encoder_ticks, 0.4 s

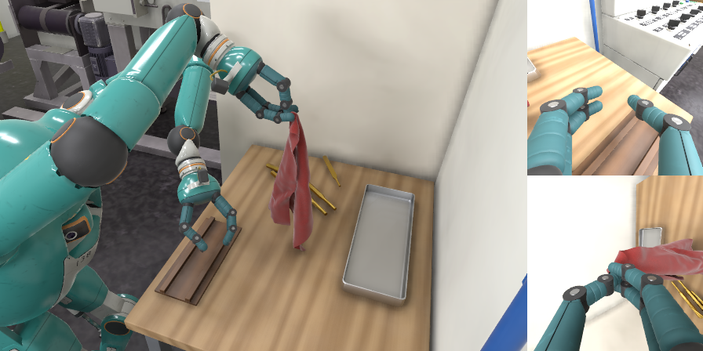R joints 151 33 -76 75 -115 104 82, 602 10 1250, 80 -26 -54, -52 16 -84, 0, tips 0 2 142, 12 -1 146, -12 -4 143. L joints 136 63 -102 130 -140 27 -13, 466 -73 994, 40 -75 -52, -88 -47 0, 34, tips 0 26 146, 12 -25 147, -12 -25 147. Torso joints 384. Base. Camera 606 -624 1583, -6 80 -60, 100 8 1
3765,2426,1184,2901,739,3233,2980,0,0,2,142,12,-1,146,-12,-4,143,3599,2760,892,3530,451,2352,1900,34,0,26,146,12,-25,147,-12,-25,147,384,0,0,2048

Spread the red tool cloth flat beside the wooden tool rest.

3709,2506,1193,3041,755,3244,3036,0,0,18,131,12,-18,136,-12,-16,136,3598,2760,892,3530,450,2351,1900,34,0,27,145,12,-25,147,-12,-25,147,384,0,0,2048
